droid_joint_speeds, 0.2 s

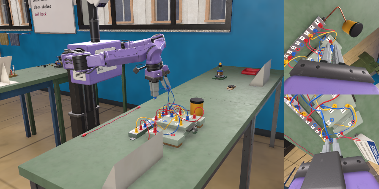R joints 97 37 90 76 -49 -114 17, 602 -203 222, 3 2 -100, 87 -50 2, 12. L joints 104 14 78 88 -68 -102 54, 560 18 197, 36 16 -92, 72 58 38, 12. Torso joints 832. Base. Camera 1250 -1314 605, -52 80 -29, 84 54 -3

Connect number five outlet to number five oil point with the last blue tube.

[-0.26, 0.11, 0.19, 0.09, -0.33, 0.58, -0.27, 1.00, -0.12, -0.35, -0.02, -0.06, -0.27, 0.45, 0.74, 1.00, -0.001, 0.000, 0.000, 0.00]
